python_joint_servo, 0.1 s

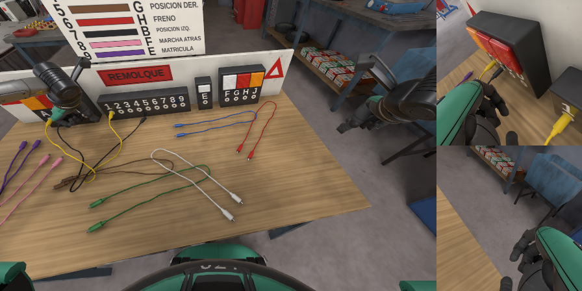R joints 92 92 -85 135 -129 80 -78, 440 -351 140, 20 17 -97, 64 -77 0, 13, tips 17 27 106, 17 67 107, 6 43 74, -10 40 66, -21 39 60. L joints 107 71 -113 99 -126 80 -60, 533 453 70, 21 -7 -98, -17 -99 4, 12, tips 17 -28 106, 17 -67 108, 7 -43 74, -10 -40 66, -21 -39 59. Torso joints 256. Base. Head 0 46. Camera 128 0 452, 61 0 -79, 0 -100 0
right.servo_j([1.598, 1.604, -1.488, 2.352, -2.243, 1.391, -1.367])
right.gripper.move(0.013)
right.move_thumb(0.017, 0.027, 0.106)
right.move_index(0.017, 0.067, 0.107)
right.move_middle(0.006, 0.043, 0.074)
right.move_ring(-0.010, 0.040, 0.066)
right.move_little(-0.021, 0.039, 0.060)
left.servo_j([1.873, 1.234, -1.978, 1.732, -2.198, 1.398, -1.045])
left.gripper.move(0.012)
left.move_thumb(0.017, -0.028, 0.106)
left.move_index(0.017, -0.067, 0.108)
left.move_middle(0.007, -0.043, 0.074)
left.move_ring(-0.010, -0.040, 0.066)
left.move_little(-0.021, -0.039, 0.059)
torso.move(0.256)
base.move(0.000, 0.000, 0.000)
head.move(0.000, 0.799)

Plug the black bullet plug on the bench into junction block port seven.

right.servo_j([1.598, 1.604, -1.488, 2.351, -2.243, 1.391, -1.368])
right.move_thumb(0.018, 0.027, 0.106)
right.move_ring(-0.010, 0.041, 0.066)
left.servo_j([1.855, 1.141, -2.006, 1.824, -2.249, 1.400, -0.936])
left.move_thumb(0.016, -0.027, 0.107)
left.move_middle(0.007, -0.044, 0.074)
left.move_ring(-0.010, -0.041, 0.066)
